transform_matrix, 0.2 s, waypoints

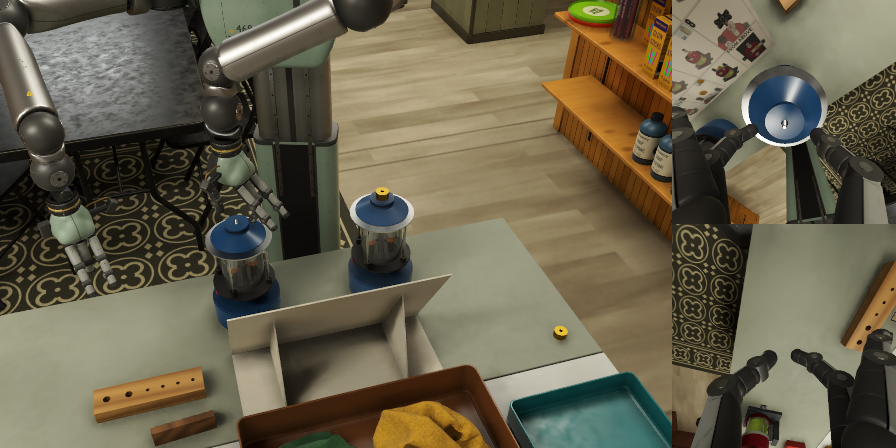R 532 -353 203, 0 0 -100, 75 66 0, 15, tips 0 -17 145, 23 96 135, 0 16 147, -23 103 129. L 444 -45 286, 2 0 -100, -38 -93 -1, 60, tips 0 40 145, 23 -102 129, 0 -38 147, -23 -103 129. Base. Camera 1528 268 1146, -77 -8 -63, -8 100 -2
right matrix: -0.665 0.747 0.000 0.532 0.747 0.665 0.002 -0.353 0.001 0.001 -1.000 0.203; gripper: 0.015; thumb: 0.000 -0.017 0.145; index: 0.023 0.096 0.135; middle: 0.000 0.016 0.147; ring: -0.023 0.103 0.129
left matrix: 0.927 -0.375 0.022 0.444 -0.375 -0.927 0.004 -0.045 0.018 -0.012 -1.000 0.286; gripper: 0.060; thumb: 0.000 0.040 0.145; index: 0.023 -0.102 0.129; middle: 0.000 -0.038 0.147; ring: -0.023 -0.103 0.129
base: 0.000 0.000 0.000

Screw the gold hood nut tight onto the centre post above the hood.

right matrix: -0.665 0.747 0.000 0.532 0.747 0.665 0.000 -0.352 0.000 0.000 -1.000 0.203; index: 0.023 0.100 0.132; middle: 0.000 0.015 0.147; ring: -0.023 0.102 0.129
left matrix: 0.927 -0.375 0.020 0.445 -0.375 -0.927 0.005 -0.046 0.017 -0.012 -1.000 0.290; gripper: 0.066; thumb: 0.000 0.047 0.147; index: 0.023 -0.098 0.133; middle: 0.000 -0.045 0.148
base: 0.000 0.001 -0.001
